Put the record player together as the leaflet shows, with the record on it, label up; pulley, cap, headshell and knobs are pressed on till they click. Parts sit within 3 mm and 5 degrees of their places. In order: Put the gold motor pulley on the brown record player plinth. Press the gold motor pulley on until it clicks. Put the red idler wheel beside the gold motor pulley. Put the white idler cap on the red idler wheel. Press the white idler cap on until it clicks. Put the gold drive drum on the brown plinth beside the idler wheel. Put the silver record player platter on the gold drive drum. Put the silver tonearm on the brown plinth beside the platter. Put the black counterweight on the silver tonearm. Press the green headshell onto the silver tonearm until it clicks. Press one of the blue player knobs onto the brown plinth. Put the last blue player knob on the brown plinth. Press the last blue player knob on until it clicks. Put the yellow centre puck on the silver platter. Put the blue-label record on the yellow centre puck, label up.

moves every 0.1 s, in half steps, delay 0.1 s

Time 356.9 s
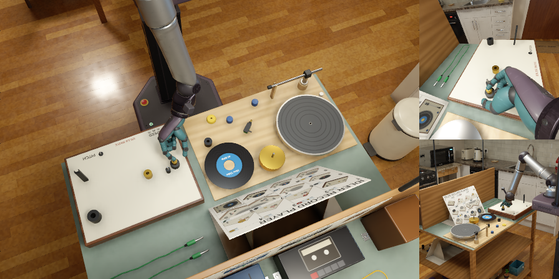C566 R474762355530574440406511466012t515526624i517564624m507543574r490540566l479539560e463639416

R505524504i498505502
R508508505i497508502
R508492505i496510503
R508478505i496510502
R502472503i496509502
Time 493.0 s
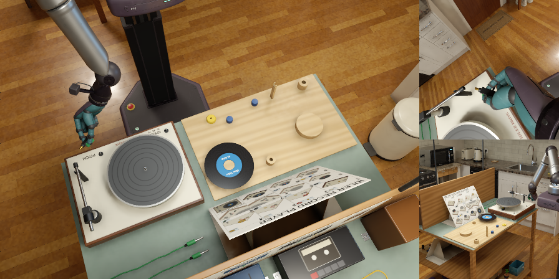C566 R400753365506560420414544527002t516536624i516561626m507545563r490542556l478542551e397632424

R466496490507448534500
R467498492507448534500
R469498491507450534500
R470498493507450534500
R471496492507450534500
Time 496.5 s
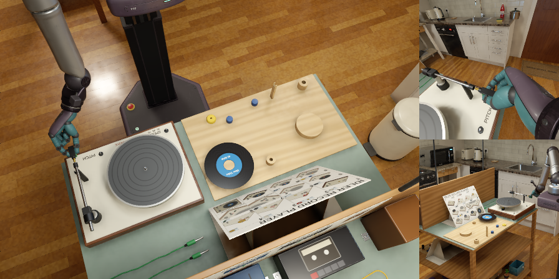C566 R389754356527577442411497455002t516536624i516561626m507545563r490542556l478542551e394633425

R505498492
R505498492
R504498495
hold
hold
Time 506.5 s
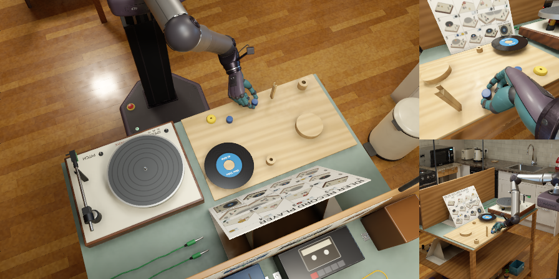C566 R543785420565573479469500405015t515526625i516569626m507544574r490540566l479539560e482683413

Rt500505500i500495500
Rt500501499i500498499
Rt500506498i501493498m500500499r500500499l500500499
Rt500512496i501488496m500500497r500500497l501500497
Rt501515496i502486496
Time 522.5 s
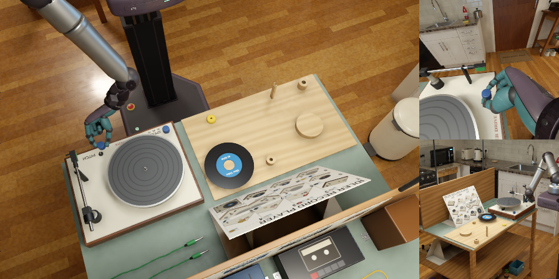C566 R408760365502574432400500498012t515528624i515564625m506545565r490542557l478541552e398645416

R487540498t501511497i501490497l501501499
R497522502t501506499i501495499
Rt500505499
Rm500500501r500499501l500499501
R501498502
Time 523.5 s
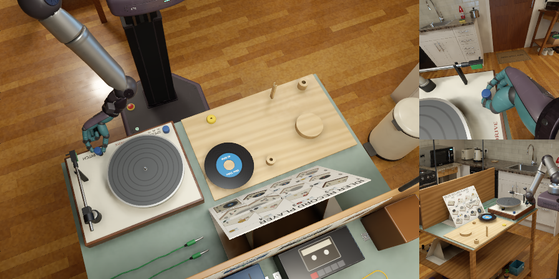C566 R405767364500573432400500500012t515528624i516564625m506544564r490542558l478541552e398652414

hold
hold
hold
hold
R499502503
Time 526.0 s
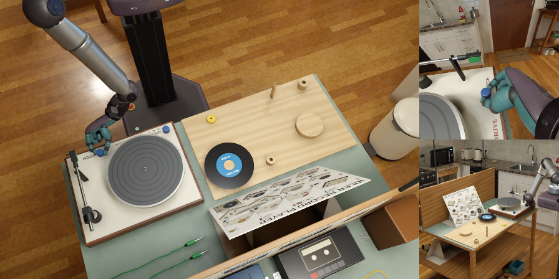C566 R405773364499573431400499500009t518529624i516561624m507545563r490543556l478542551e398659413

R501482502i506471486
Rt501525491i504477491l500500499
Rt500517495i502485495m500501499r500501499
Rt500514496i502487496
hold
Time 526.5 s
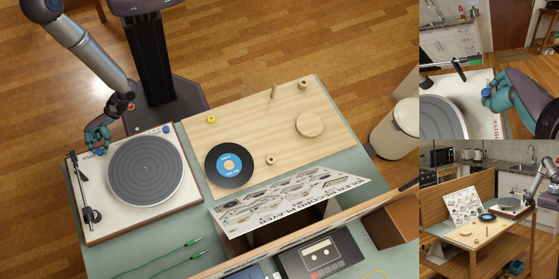C566 R405771364500573432400500500010t517529624i515562625m507545562r490543555l478542550e398656414

R501502502t500507498i501493498
R501508502t500501500i500499500m500499501r500499500
R501510502t500498500i500502500
Rt500496500i500504500
Rt500494500i500506500m500500502r500499502l500499501
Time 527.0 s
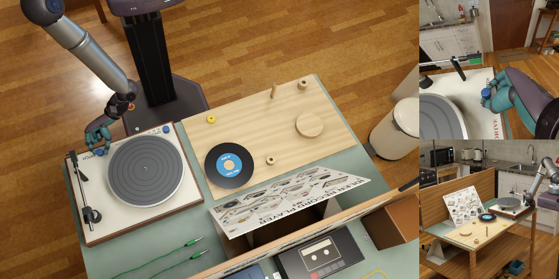C566 R405772364500573432400500500013t517527624i515565625m507545562r490543555l478542550e398657413

R499498503t499495500i500506500m500499506r500499503l500499503
R498484501500500493500t499498500r500498507l501498506
R497464502501500478500m500500506r500499506l501499504
R509454504500500474500m500500506l501498504
R534460505r500500502l501499503
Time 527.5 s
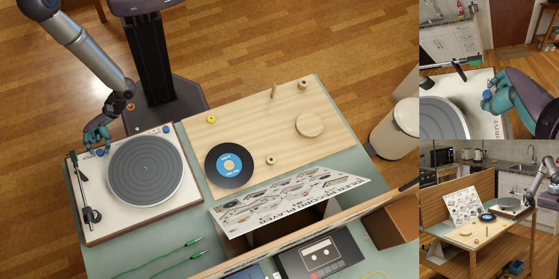C566 R405769364505573432400507500021t516522624i515571625m507544570r490541562l478540556e396654415

R545478505r500500502
R536496501m500500501r500500502l500500502
R515508502r500500502
R504516502
R499522503
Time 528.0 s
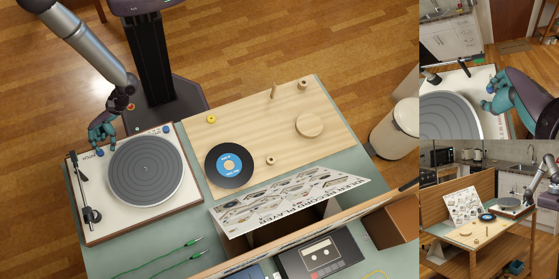C566 R411766364509573432401512500021t516522624i515571625m507543574r490541566l478539559e396650416

R499528503
R502532503
Ri498503501
R507516500i497505502e491514501
R507498500i497507503e493494507
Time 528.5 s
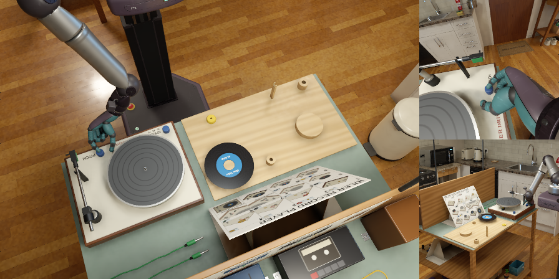C566 R410768364507572431400510500018t516522624i518566624m507544574r490541566l478539559e397653415

R507484500i496507503e490480511
R504474500i496507502e496470512
R502472499i496505500
R499478503i499500499
Ri501497499
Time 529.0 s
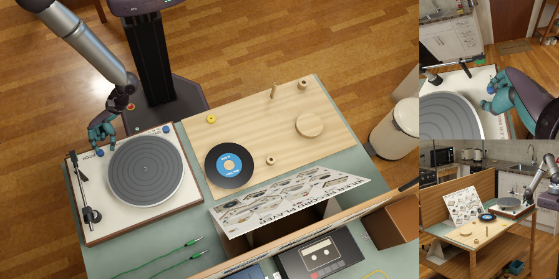C566 R412764364509573432401512500022t516522624i514574626m507544574r490541566l478539559e396649417

hold
hold
hold
hold
hold
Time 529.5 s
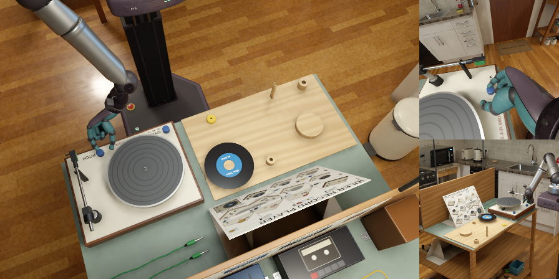C566 R411763364509573432401512500021t516522624i515572626m507544574r490541566l478539559e396648417

hold
R499500503
hold
hold
hold
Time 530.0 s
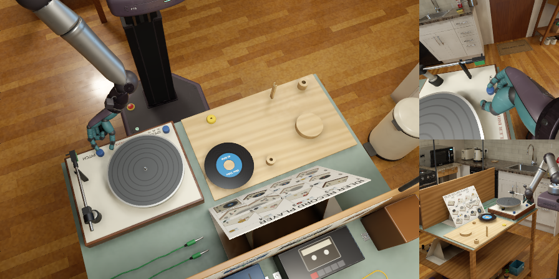C566 R411763364509573432401512500021t516522624i515572626m507544574r490541566l478539559e396648417

hold
hold
hold
R482504502499500510500
R468510501500500519500
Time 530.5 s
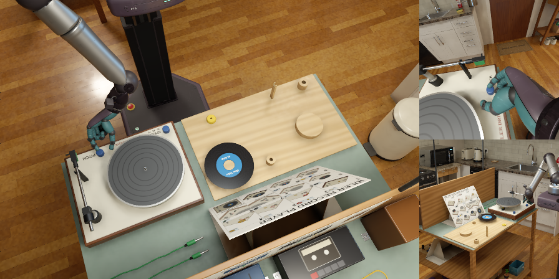C566 R411763364509573432401512500021t516522624i515572626m507544574r490541566l478539559e396648417

R465520500499500522500
R474528500499500517500
R487536501
R492536502
R498528504
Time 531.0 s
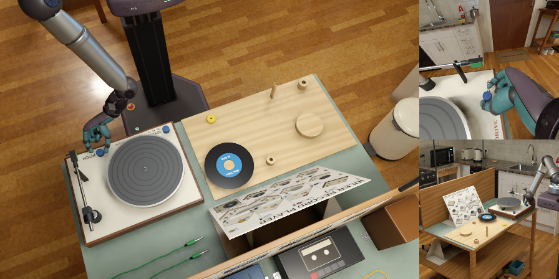C566 R405769364500573432400500500021t516522624i515572626m507544574r490541566l478539559e398653414

hold
hold
R501498502
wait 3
Rt499505500i500493500
hold
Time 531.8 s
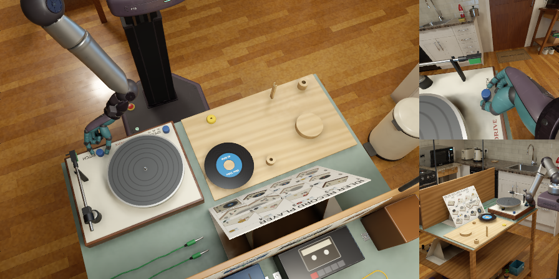C566 R405772364500573432400500500020t516522624i515571626m507544574r490541566l478539559e398657413

Ri501493500
Rt500504500i501493500
Rt500499500i501493500
Rt500501500i500497499
Rt501512497i502488496m500500499r500500499l501501499
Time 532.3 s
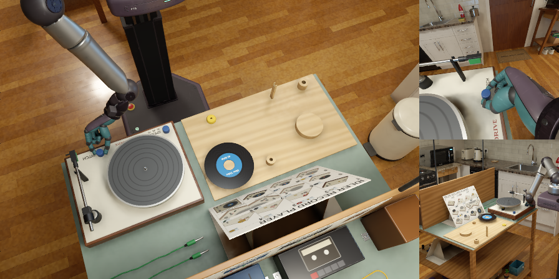C566 R405772364500573432400500500013t515526625i515562627m507544574r490541566l478539559e398657413

Rt503524493i504479491m500500497r500500497l501501498
Rt503529489i505473487l501500497
Ri504473488m500500497r500500497l501500497
Rt503528490i504472488m500500497r500500497
Rm500500497r500500497l500500498
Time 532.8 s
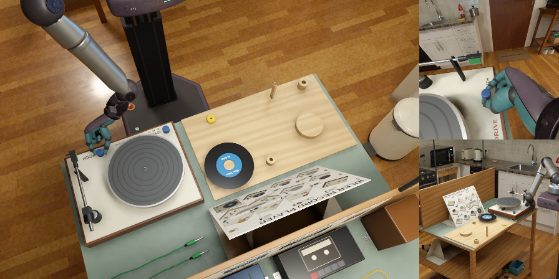C566 R405772364500573432400500500009t515529624i516561625m507544570r490541562l479539556e398657413

Rm500500497r500500497l500500498
hold
Rm500500497r500501497l500501498
R501496502
R501492502t504528489m500500497l500501498
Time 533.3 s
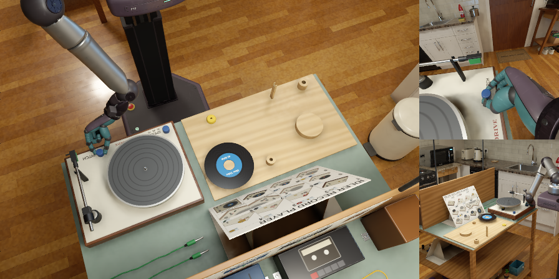C566 R405772364500573432400500500009t514528624i515561626m507544566r490541558l479540553e398657413

R501490502m500501498r499501498l500501499
hold
hold
hold
hold
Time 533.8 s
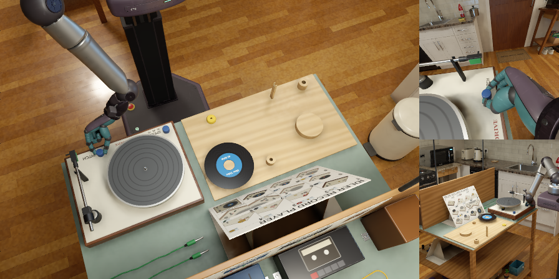C566 R405771364500574432400500500009t513529624i515561626m507545563r490542556l478541551e398656413

hold
Rt507527490r500501500l500501500
hold
Rt506524492i504476490m500500499
Rt506523493i504477491
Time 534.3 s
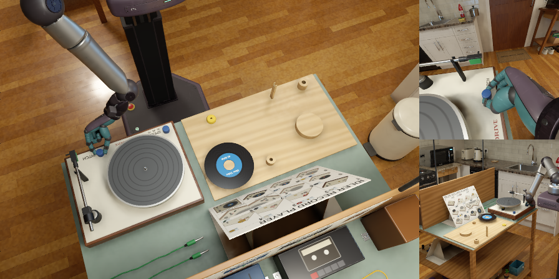C566 R405771364500573432400500500010t513529624i515561626m507545563r490543556l478542551e398656413

Rt505510499i502493499m500500502
Rt503491503i499517502r500499502l501499501
Rt500471502i498535500m499500506r500499503l500500503
Rt500465498i499539497m499499508r500499505l500499503
Rt501473497i501526495m499500506r500499504l501498506
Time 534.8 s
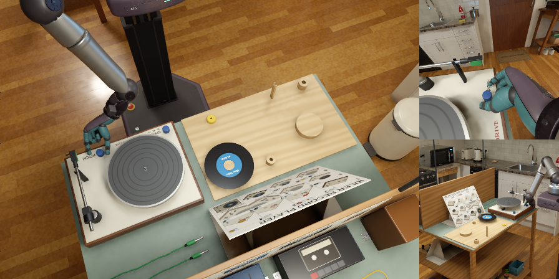C566 R405770364500573432400500500041t514510627i514588628m506545567r490542559l478542553e398656414

Rt502484497m500499505l501499504
R500500504r500500502l500500503
Rt500497499r500500502l500500502
R501496506t500505501i500496500m500500501r500499504l500499502
R507480519500498500500t500514501i500489500l501499501
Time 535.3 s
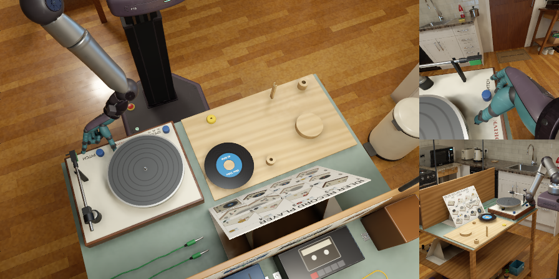C566 R405771364500573432400500500068t515489623i515601625m506543574r490541564l478540559e398656414

R518466536503492501500t500515499
R542468564504482502500t500512495i500495497
R565480587505470504500t500510489i500492487e509486499
R590494600507464503500t501511484i501489482e519506488
R602496601507462503500t501511495i501493498m500500499r500500499
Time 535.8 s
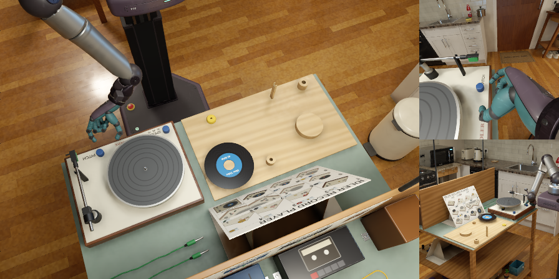C566 R413766375507575434401499488038t516510616i515582618m506543574r490540566l479539559e399651414

R614498594507460503500t499500498i500500496m500501500r500501500
R622498587507456503500t499500499i500498498m500500499
R627498577507454503500t499509496i501489493m500500498r500501498l500500498
R630498570508454505500t500502499i500500499m500499500r500499500l500499500e576532467
R635502563508454505500t500507499i500494498m500500499r500500498l500500499
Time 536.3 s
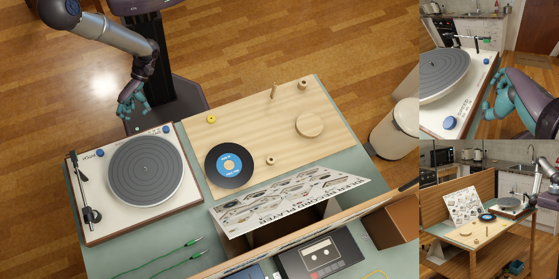C566 R439766394524579443409498458023t515520610i516573610m506544573r490541565l479539558e409655408

R636506557508454505500t501495497i500505498m500500501r500500501l500500501
R634514549508456505500t500496497m500500501
R627520539507458503500t500495498
R618528528507462503500
R612534518506464501500
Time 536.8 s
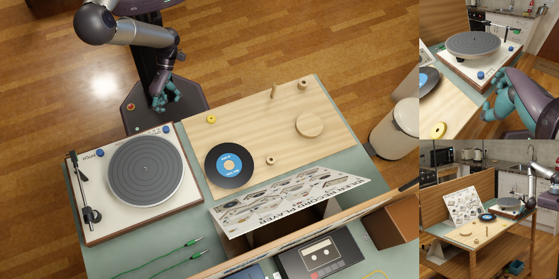C566 R468768405537583458428498431029t516516607i516577608m506543574r490540566l478539559e429663403

R607544509507466503500e569534498
R602550501507466503500
R594550496507470503500
R580544496504474502500
R553528498503482501500
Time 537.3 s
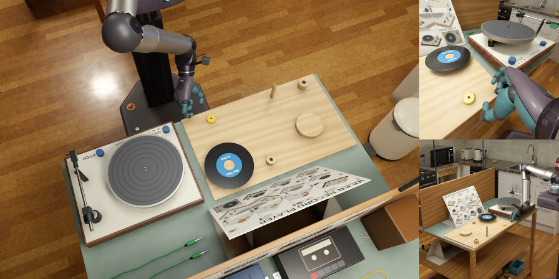C566 R491779406544585472447500415030t516516607i516578608m506543574r490540566l478539559e445669402

hold
hold
R498500501
hold
hold
hold
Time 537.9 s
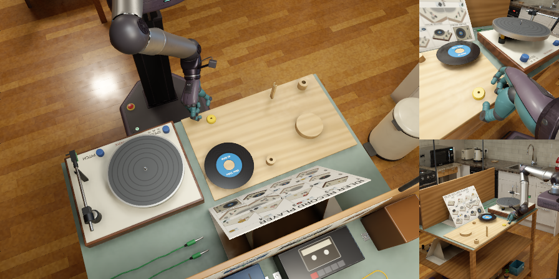C566 R496781406545586476452500412030t516516607i516578608m506543574r490540566l478539559e449671402

hold
R496498500
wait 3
R510510494
R523522488
R530530484
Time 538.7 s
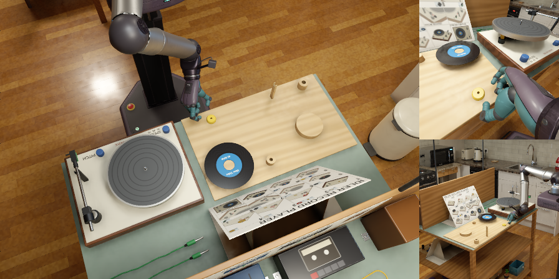C566 R496782406545586475452500412030t516516607i516578608m506543574r490540566l478539559e449671402

R528530485
R523528488
R518528491
R511518495
R505510497
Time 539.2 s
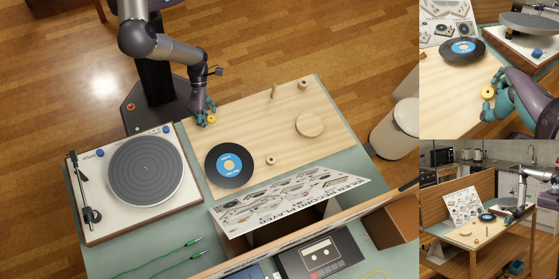C566 R502788403545586475452500412030t516516607i516578608m506543574r490540566l478539559e453676403

R500502500
hold
R500502500498500501500
Ri499500500
hold
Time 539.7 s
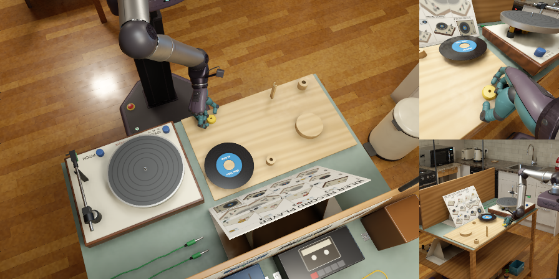C566 R502789402545586476452500412029t516516607i516578608m506543574r490540566l478539559e453677403

hold
Rt500502500i500497500
Rt501505500i501495500
hold
Rt501505500i501495500
R498500501i500495500
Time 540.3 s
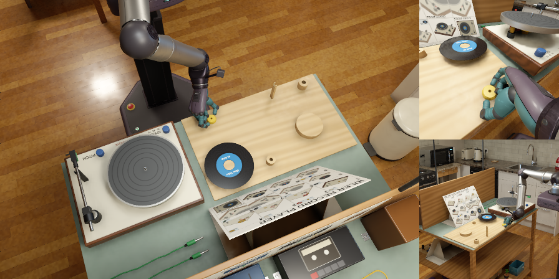C566 R503789402545586475452500412023t517520607i517573608m506543573r490540566l478539559e454677403

Rt500502500i500495500
Rt500502500i500501500
Rt499498500i500499500
Rt499501499i500497499m500500499r500500499l500500499
Rt500502499i501494498m500500497r500500497l501500497
Rm500500497
Rt500505499i501495499m500500497r500500497l501501497
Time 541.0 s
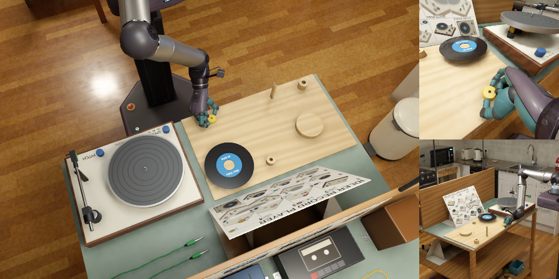C566 R503790402545586475452500412020t517522606i517569607m506543572r490540565l479539558e454677403

Rm500500497r500500497
Rm500500497l500501498
Rm500500497r500500497l500500498
hold
Rm500500497r500501497l500501498
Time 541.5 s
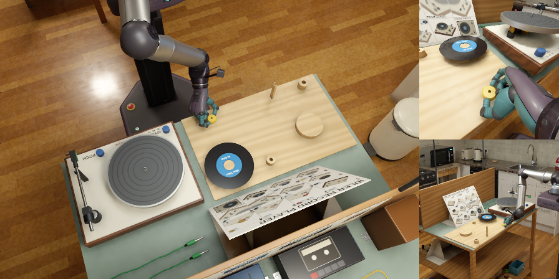C566 R503789402545586475452500412019t518523607i517569608m506543567r490540560l479540554e454677403

R497492499
R495472496500502500500
R488448488500506500500i501494498m500501498r500501498l500501498
R475424475500512500500
R461406460500518500500e444414497
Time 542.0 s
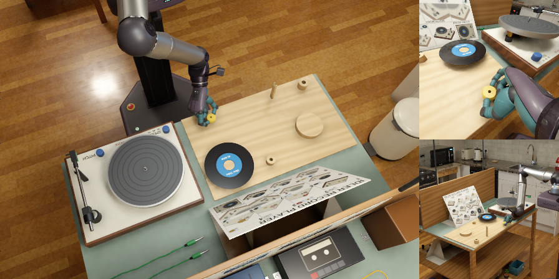C566 R502784401544586474450500413019t517523607i517569608m506544563r490542557l478542551e453674403

R448394445500524500500m500501499r499501499e431398502
R437392436499526498500
R428402425499528498500
R419420414500530500500
R411444405500532500500
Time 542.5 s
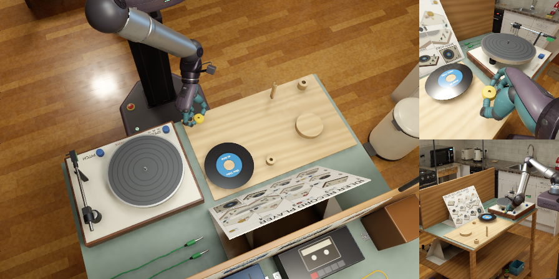C566 R489763387539586466435500424020t517523607i517569608m506545562r490543556l478542550e439653404

R407464398500532500500e433454520
R403480395500530500500e435474517
R403486395500530500500e443484514
R406488401500528500500e452488513
R412484406500526500500
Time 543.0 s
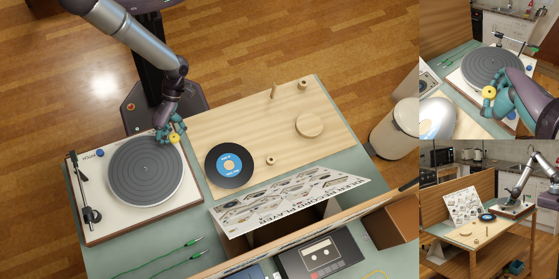C566 R469757365531586459420500441020t517523607i517569608m506545562r490543556l478542550e425643408

R418478412500524500500
R424472418498522501500
R431470425498520501500
R442482437498518501500
R460508459500512500500
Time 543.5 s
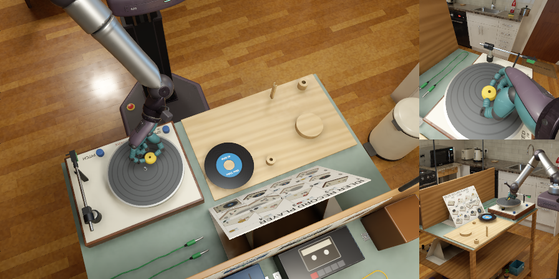C566 R452752346523586454411500455020t517523607i517569608m506545562r490543556l478542550e418639411

R477528479
R491526494
hold
hold
hold
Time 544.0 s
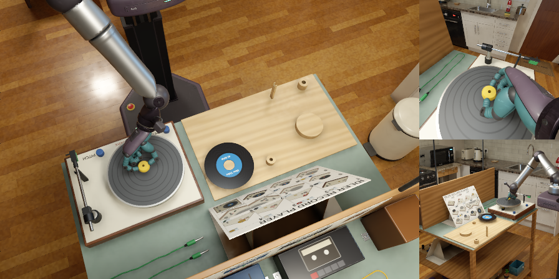C566 R448756342521586453409500458020t517523607i517569608m506545562r490543556l478542550e418643410

hold
hold
hold
R502498503
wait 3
R499502503
R499506503
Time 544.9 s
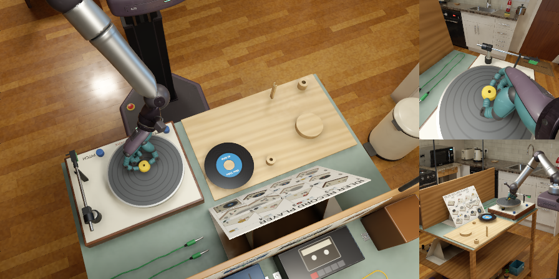C566 R448756342521586453409500458020t517523607i517569608m506545562r490543556l478542550e418643410

R499508503e495514496
R499510503
R499510503
R499510503
R499508503t500503499i500495498m500500501r500501500
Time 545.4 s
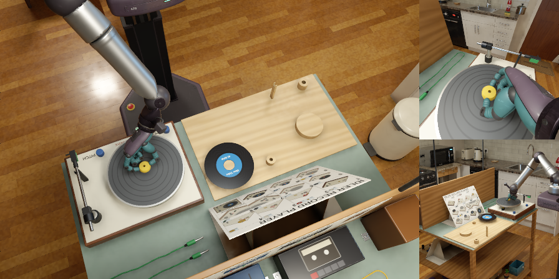C566 R448758342521586453409500458020t517523607i517569608m506545562r490543556l478542550e417645409

Rt500501500i500496499m500499502r500500501l501499501
Rt500501499m500499503r500499503l501499503
Rm500499503r500499503
Rm500500503r500499503l500499502
hold
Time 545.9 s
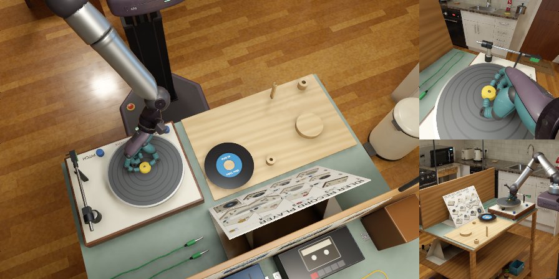C566 R448759342521586453409500458019t518523607i517569608m506544566r490542559l479541553e417646409

hold
R501508502
R501518502
R499518503
R499512503
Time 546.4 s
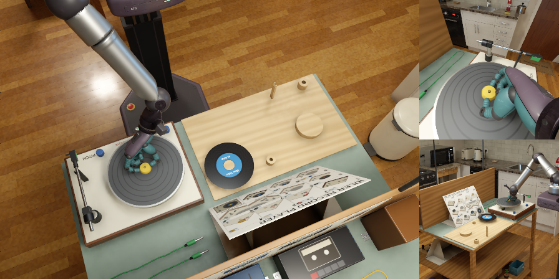C566 R448761342521586453409500458019t518523607i517569608m506544567r490541560l478540554e417647408

hold
hold
hold
R499500503i500497499
R499498503t500501500i500499500
Rt500499500i500501500
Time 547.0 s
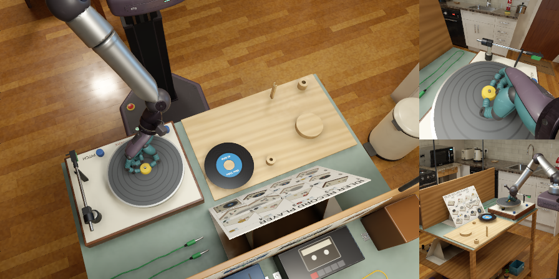C566 R448761342521586453409500458019t518522607i517569608m506544567r490541560l478540554e418648408

Rt500496500i500503500
R499496503t498494501i499506500
R499492503t498493501i499509500m500499503r500500502l500500502
R498476504t499497500i499508500m500499505r500501503
R499460506t499499500i499503500m500500505r500501503
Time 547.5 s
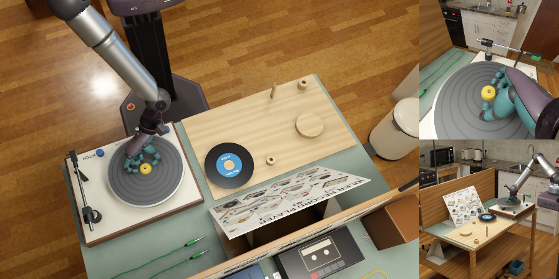C566 R448761342521586453409500458030t517515608i516578608m506544569r490541561l478540555e418647408

R497444507i500499500m500500504r500500502l500500502
R498442508t499501500r500500502
R497456507
Rr500499501l501500502
Rr500499501
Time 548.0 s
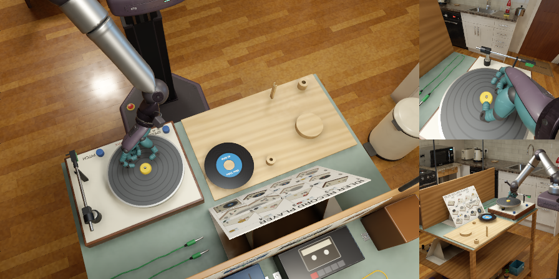C566 R448751344521586453409500458030t516516607i516578608m506543574r490542564l478540557e417639411

hold
Rr500499501l500499501
hold
Rt501499501i500501502m500500501
Rt502495508i500507510m499501512
Rt502486515i502517516m499511532
Rt498478514i505523513m499539546
Rt499478507i507517505m501559536
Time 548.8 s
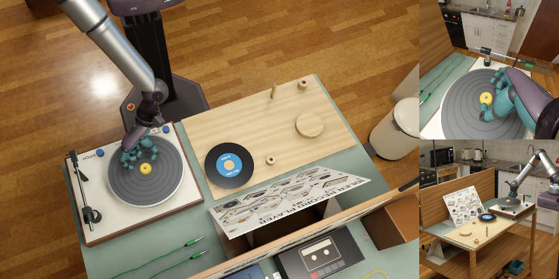C566 R448750344521586453409500458041t518510616i516588619m505544590r490540566l478539560e417638412

Rt499487501m501542517
Rt499494499i503502499m501525501
Rm501510499
Ri501501500
R506494506501502497500t500511501i500484501m500488500
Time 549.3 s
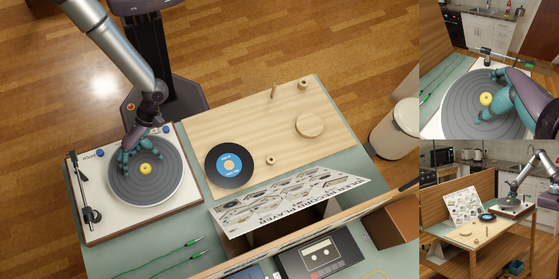C566 R448750344521586453409500458096t515488623i523605624m506603625r490540566l478539560e417638412

R517488513503508489500m500488500
R531482523506512482500t500514501i500487500m500488500
R542476530507518477500t500512500i500488500m500488500e491488508
R552476539508520474500t500512500i500487500m500488500
R558478542508522471500t500512500i500488500m500488500
